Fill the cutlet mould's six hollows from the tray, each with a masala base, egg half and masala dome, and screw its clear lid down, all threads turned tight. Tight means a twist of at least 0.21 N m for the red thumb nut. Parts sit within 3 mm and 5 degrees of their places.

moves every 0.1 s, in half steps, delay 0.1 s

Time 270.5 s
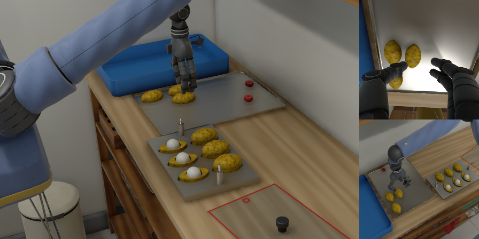C528 R490722727500600500534500406056t500460677i515538679m485538678e502599625

R498506507
R497502503500502500500
hold
hold
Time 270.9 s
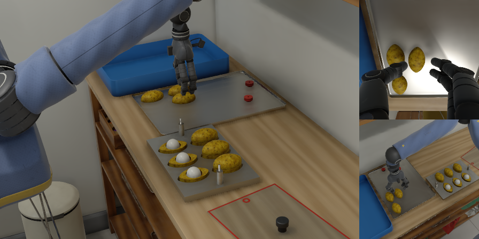C528 R490725730499600500529500404056t500460677i515538679m485538678e502602627

hold
R496508500
R496518500e502510506
R496526500
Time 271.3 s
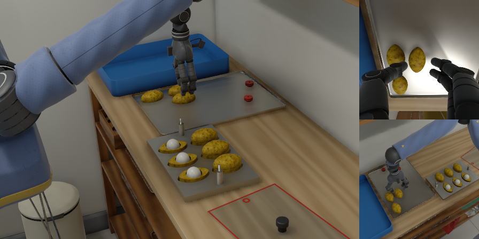C528 R490727730499600500529500404056t500460677i515538679m485538678e502603628

R497526499
R499522496
R500512494
R500504489
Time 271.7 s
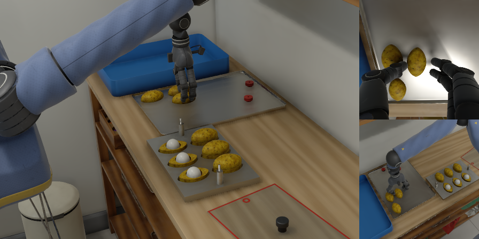C528 R490732730500600500529500404056t500460677i515538679m485538678e503605628

R501500487
R503498486
R502498488
R500498494
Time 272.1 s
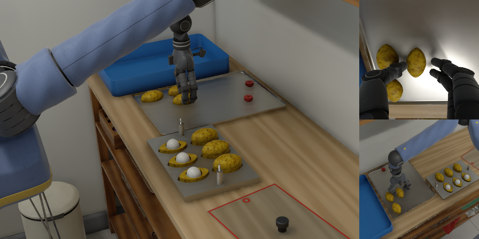C528 R491732726500600500529500404056t500460677i515538679m485538678e505606625

R497498499499500498500t500501500
R498498501
hold
hold
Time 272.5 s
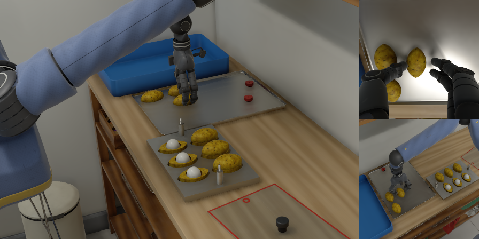C528 R491732726500600500529500404056t500460677i515538679m485538678e505605625

hold
R497498499
R497500499
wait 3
R497500503500498500500
R496504506
